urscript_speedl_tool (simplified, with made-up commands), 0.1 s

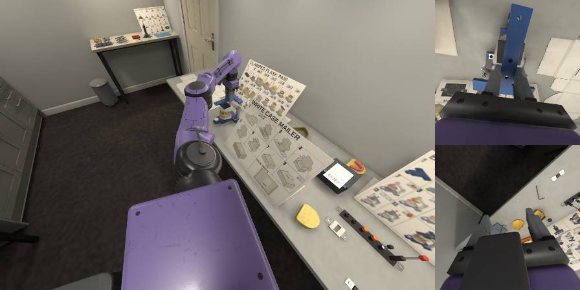R 445 322 -365, 0 100 0, 2 0 100, 73. L 72 513 765, 0 100 0, -50 0 87, 27. Base. Head 74 52. Camera 674, 0 79 62, 100 0 0

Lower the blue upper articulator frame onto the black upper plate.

right: speedl(in_tool([0.000, 0.000, 0.000, 0.00, 0.00, 0.00]), a=5)
right: rq_move(57)
left: speedl(in_tool([-0.003, 0.002, 0.011, 0.00, 0.00, 0.00]), a=5)
left: rq_move(255)
set_base([0.000, 0.000, 0.00])
set_head([0.00, 0.00])
